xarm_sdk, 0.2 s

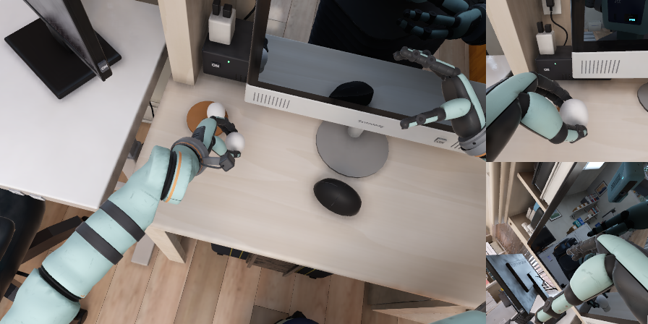R 468 -283 344, 54 84 5, 81 -54 24, 81, tips 13 -10 103, 18 89 104, 3 90 105. L 609 -104 112, -23 -61 -76, -94 34 1, 34, tips 13 -15 105, 18 -61 105, 3 -62 105. Camera 355 75 743, 30 -25 -92, -52 -85 6
right.set_servo_cartesian([468.0, -283.3, 343.6, 77.8, -76.0, 159.1])
right.set_gripper_position(850)
right.move_thumb(12.6, -10.3, 103.3)
right.move_index(17.8, 89.0, 104.3)
right.move_middle(3.4, 89.6, 105.3)
left.set_servo_cartesian([608.9, -104.0, 112.4, 179.6, -40.5, -109.7])
left.set_gripper_position(355)
left.move_thumb(12.5, -15.2, 104.6)
left.move_index(17.6, -60.9, 105.2)
left.move_middle(3.5, -62.1, 105.1)

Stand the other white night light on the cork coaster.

right.set_servo_cartesian([467.9, -283.3, 343.6, 77.8, -75.9, 159.1])
left.set_servo_cartesian([658.9, -88.6, 111.6, 180.1, -40.3, -105.1])
left.set_gripper_position(199)
left.move_thumb(13.2, -28.1, 102.6)
left.move_index(17.0, -53.2, 103.4)
left.move_middle(3.1, -57.4, 104.0)
